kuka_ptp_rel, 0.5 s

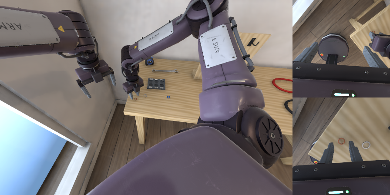R joints -59 144 36 99 -52 19 149, 503 -252 37, 0 0 -100, 0 -100 0, 36. L joints 137 -15 -134 76 -40 56 -171, 504 -91 204, 0 0 -100, 0 -100 0, 110. Torso joints 712. Camera 116 -48 566, 49 -38 -79, -61 -80 0

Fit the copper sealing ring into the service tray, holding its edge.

R: PTP_REL {A1 -1.28, A2 0.24, A3 -0.14, A4 -0.52, A5 0.81, A6 -0.72, A7 0.02}
L: PTP_REL {A1 -0.03, A2 -0.03, A3 -0.03, A4 -0.06, A5 0.01, A6 0.03, A7 -0.01}
